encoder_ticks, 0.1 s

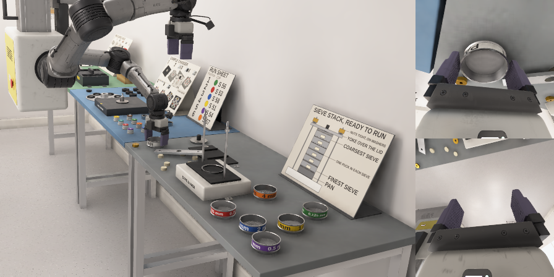R joints -1 122 18 100 125 -98 18, 386 -470 483, 0 0 -100, 0 -100 0, 94. L joints 85 12 -113 88 85 -66 101, 498 -2 29, 0 0 -100, 38 -92 0, 88. Torso joints 348. Base. Camera -301 -2006 721, 44 84 -30, 89 -45 5
2035,3440,2248,3190,3470,934,2256,94,3010,2180,759,3048,3019,1302,3195,88,348,0,0,2048

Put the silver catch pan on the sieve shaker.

2035,3440,2248,3190,3470,934,2256,94,3010,2179,759,3048,3019,1302,3195,74,348,0,0,2048
